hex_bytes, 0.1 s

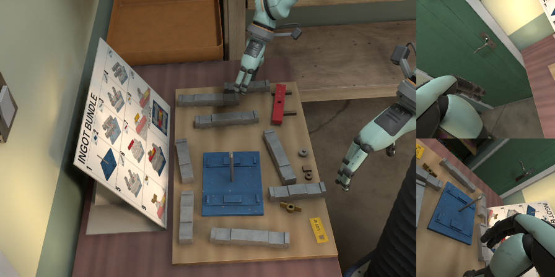R 56 779 895, -14 99 6, -49 -2 -87, 46, tips 13 11 105, 18 69 105, 3 70 105. L 208 560 446, 0 100 0, 84 0 54, 81, tips 13 10 103, 18 -89 104, 3 -90 105. Base. Camera 962, -4 74 67, 100 5 0

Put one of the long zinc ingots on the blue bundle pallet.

7C47EE8AF7CA7BA72290B80687F7E68007B57F58007DE7F3800800800800800800000800800800800800800800800800800800800
